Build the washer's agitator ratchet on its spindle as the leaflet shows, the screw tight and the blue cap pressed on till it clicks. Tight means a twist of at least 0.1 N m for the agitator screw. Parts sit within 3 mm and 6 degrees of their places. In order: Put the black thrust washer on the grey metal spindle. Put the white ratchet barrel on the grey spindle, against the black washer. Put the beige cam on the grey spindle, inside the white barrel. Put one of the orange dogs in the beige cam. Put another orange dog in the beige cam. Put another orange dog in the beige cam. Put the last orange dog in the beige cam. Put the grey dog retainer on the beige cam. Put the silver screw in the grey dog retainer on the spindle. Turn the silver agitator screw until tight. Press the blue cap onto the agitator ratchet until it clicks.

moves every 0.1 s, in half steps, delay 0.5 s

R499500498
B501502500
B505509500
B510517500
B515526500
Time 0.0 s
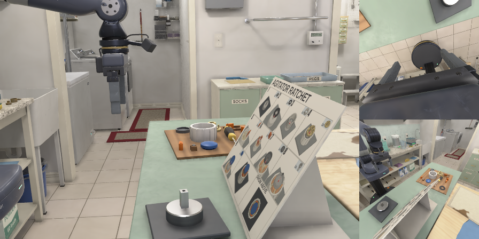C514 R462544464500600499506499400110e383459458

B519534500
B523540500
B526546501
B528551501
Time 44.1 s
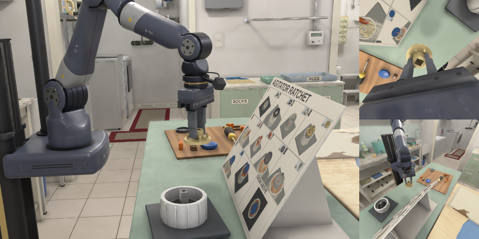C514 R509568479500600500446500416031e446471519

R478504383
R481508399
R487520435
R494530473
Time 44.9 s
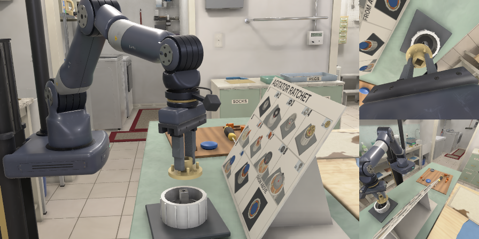C514 R500569426500600501445500416031e449491490

hold
hold
R502498506
hold
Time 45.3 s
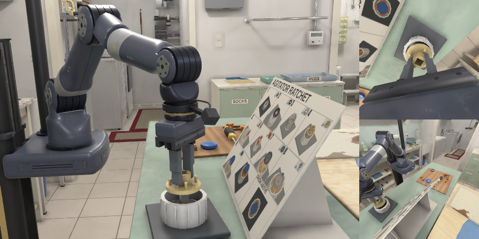C514 R499574422500600500445500416031e450495487

hold
hold
hold
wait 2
R499500502
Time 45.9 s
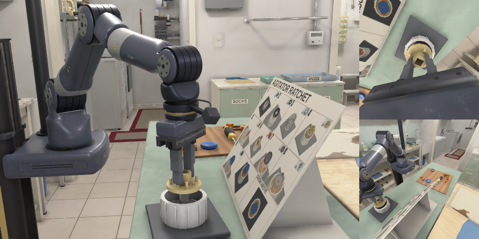C514 R500574423500600500446500416031e450495487

R497504503
R496508501
R498510501
R499510502
R499508502
R499508502
R498510501
R498510501
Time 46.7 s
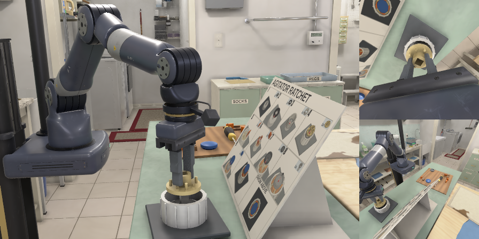C514 R499575423500600500445500416031e450495487

R498510501
R499508502
R499508502
R499510502
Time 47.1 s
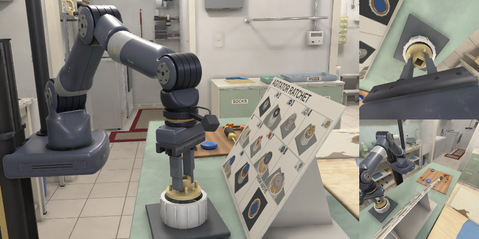C514 R499577423500600500446500416031e450495487

R498510501
R498510501
R499510502
R499510502
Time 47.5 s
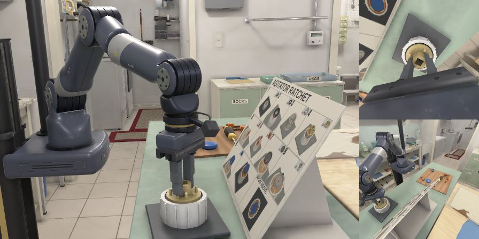C514 R499580423500600500445500416031e451496486

R499508502
R498506501
hold
hold
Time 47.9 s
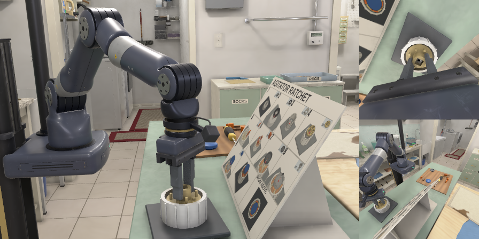C514 R499583422500600500446500416031e451497486

R498498501
hold
hold
hold
hold
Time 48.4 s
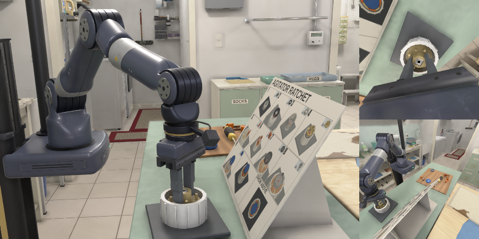C514 R499584423500600500446500416031e451498486

hold
R499500502500502500515
R499500502500502500510
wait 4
R498480501
R499458504499498498500
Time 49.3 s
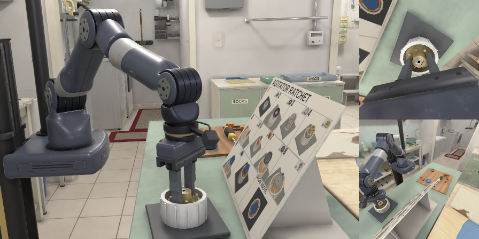C514 R499584423500600500445500417042e451498486

R499440525499496498500
R499438552500492500500
R500456585498488501500
R499484609500484500500
R499496621500482500500
R499498623500482500503
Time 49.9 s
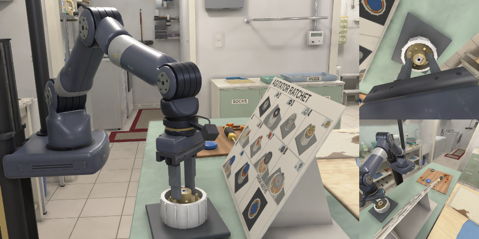C514 R499580423500600500445500416041e450496487

R499498621500482500500
R498500620502482501500
R499500621502482501500
R498500620500482500500
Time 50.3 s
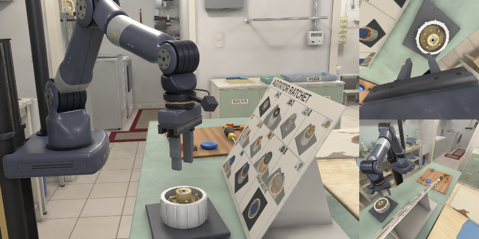C514 R499571440501600500453500412041e447482499

R498500620500484500500
R500500619502484499500
R499500617502482499500
R500500619502482499500
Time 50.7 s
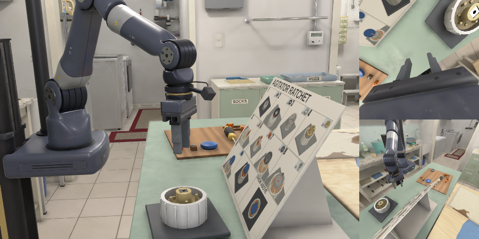C514 R499572466500600499466499406044e443471514

R500500619502482499500
R500500619502482501503
R499502617501482502500
R500510611500484500500
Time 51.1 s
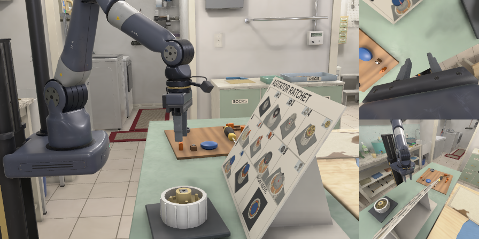C514 R499572493500600499478499402044e438465527

R499534582502488499500
R500556550
R500560521502498499500
R501544504
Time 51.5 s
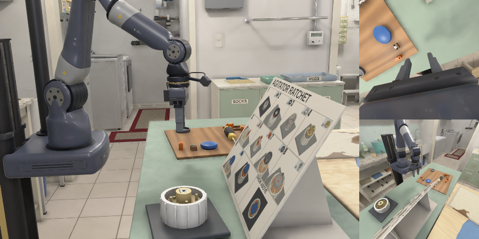C514 R499572519500600499492499400047e435462538

R500522500
hold
hold
R499500498
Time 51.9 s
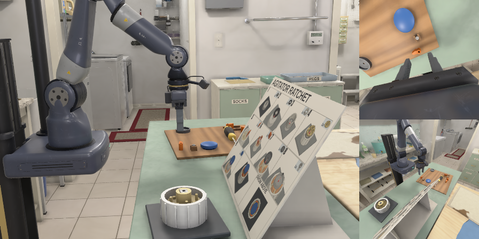C514 R499580538500600499501499400047e438463543

hold
hold
hold
hold
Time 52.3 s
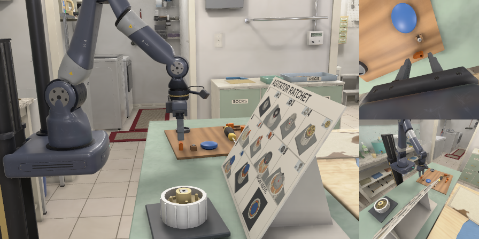C514 R499586539501600499502499400047e442465543

hold
hold
R499500496
hold
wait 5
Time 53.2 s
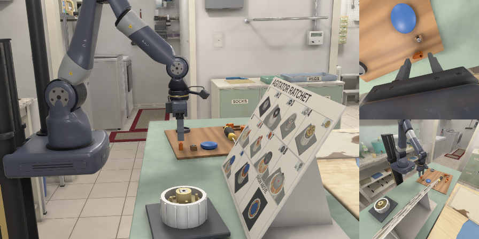C514 R499586538501600499502499400047e442465543

R499510504
R498522509501500502500
R500528506
R498526501
R498516499
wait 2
R498498501500500500474
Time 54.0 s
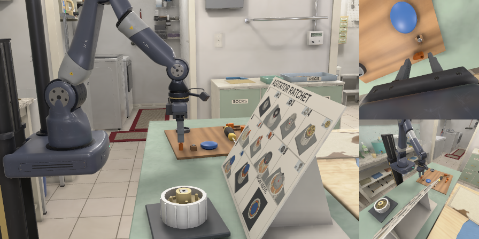C514 R499588539500600500502500400047e444466543

hold
hold
R499500498
hold
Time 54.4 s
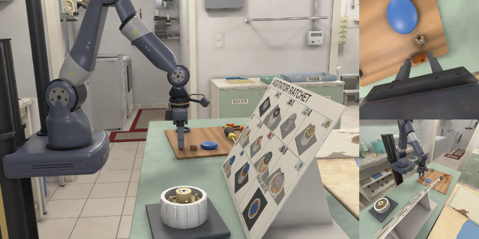C514 R499592539500600500502500400047e447467543

hold
hold
hold
R500482500
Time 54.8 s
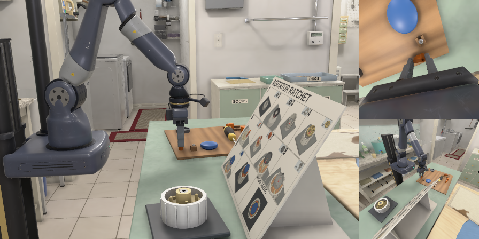C514 R499592539500600500502500400032e447467543

R500458500
R498430501
R500408494
R503410468502498499500
R504424436
R505456405500496500500
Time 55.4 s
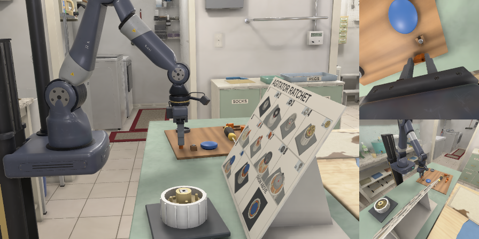C514 R499589539500600500502500400032e446467543

R506486386498496501500
R506502379498496501500
R507504377498496501500
R507504377498496501500
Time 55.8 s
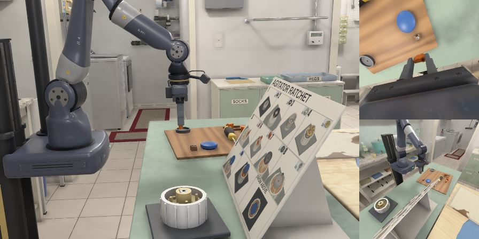C514 R499571535500600501502501400032e434462543

R507502375498496499500
R505502377498494499500
R506504379
R507504377498496501500
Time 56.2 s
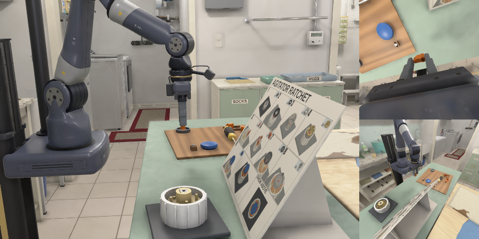C514 R501567510500600501505501400032e434462536

R508502381498496501500
R508502379498496501500
R506502379499496498500
R506502381499496498500
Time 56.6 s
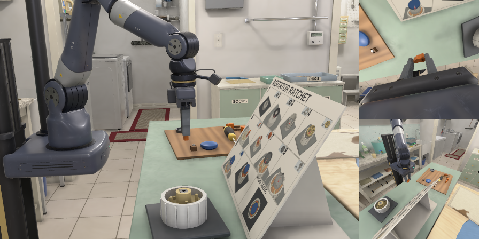C514 R502568483500600500509500400032e440467524

R506504379498496501500
R505508390498496501500
R505514405498496499500
R503526441
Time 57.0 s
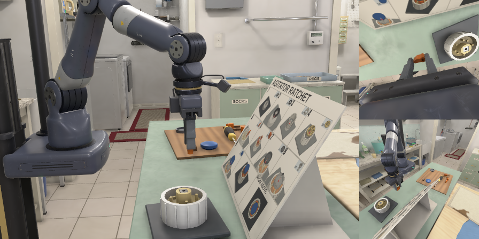C514 R504568456500600501512501401032e446475510

R500534479
R499522498
R499506502500500500500
hold
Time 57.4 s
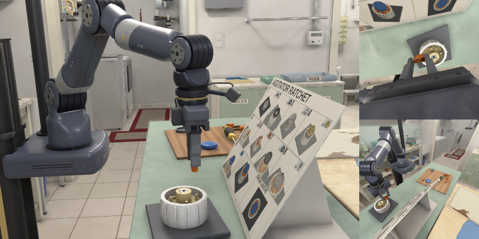C514 R506569431500600501515501401032e451489494

hold
hold
hold
R499498504
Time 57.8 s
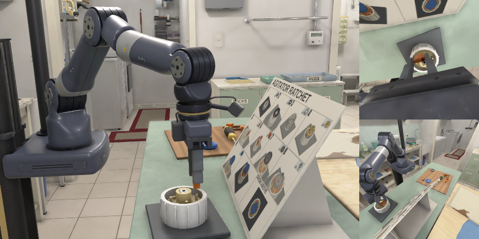C514 R506575426500600500516500401032e453496489

hold
hold
hold
hold
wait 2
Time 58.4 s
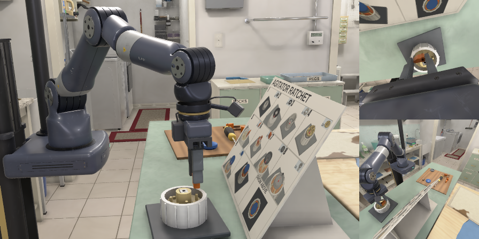C514 R506575426500600500516500401032e453496489

R498500501
R496504501500498500500
R496508501
R498508501
R498508501
R499508502
R499508502
R499508502
R498508501
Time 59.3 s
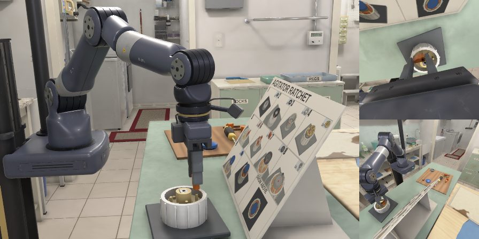C514 R506576426500600500516500401032e453496489

R498508501
R498508501
R499508502
R499508502
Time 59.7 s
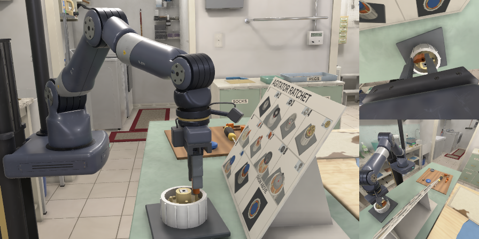C514 R506578426500600500516500401032e454497488

R499508502
R498506501
hold
hold
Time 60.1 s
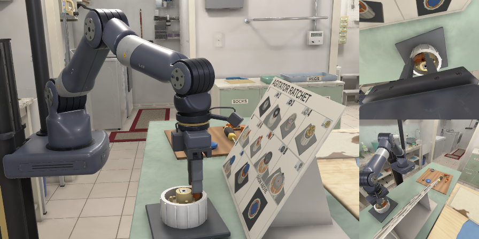C514 R506580426500600500516500401032e454498488

R498498501
hold
hold
hold
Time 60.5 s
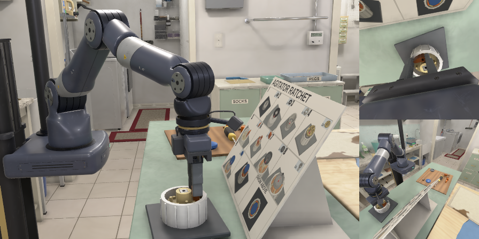C514 R506582426500600500516500401032e454498488

R499498502500500500515
R499498502500500500506
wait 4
R499482502
R500462508500502500500
